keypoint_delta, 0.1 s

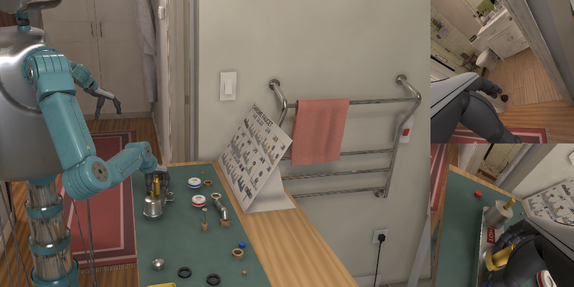R -191 737 1287, 0 100 0, 51 0 86, 44, tips 15 14 124, 24 72 126, 7 74 125. L -467 617 1752, 0 100 0, -71 0 -71, 96, tips 15 12 123, 21 -106 124, 4 -106 125. Base. Camera 780, 1 39 92, 100 -2 0

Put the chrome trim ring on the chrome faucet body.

R500500500498500496502500504t500499500i500502500m500502500 L500500500 B500500500
